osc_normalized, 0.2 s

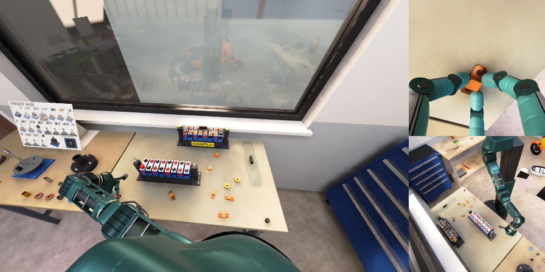R 55 568 867, -8 -3 -100, -88 -46 9, 18, tips 0 -19 152, 14 8 152, -15 8 152. Base. Head 34 46. Camera 96 46 1571, 57 39 -72, 56 -83 0

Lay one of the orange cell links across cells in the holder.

[0.000, 0.000, 0.000, 0.000, 0.000, 0.000, 0.97, 0.000, 0.000, 0.000, 0.000, 0.000, 0.000, 0.000, 0.000, 0.000, 0.000, 0.000, 0.000, 0.000, 0.000]
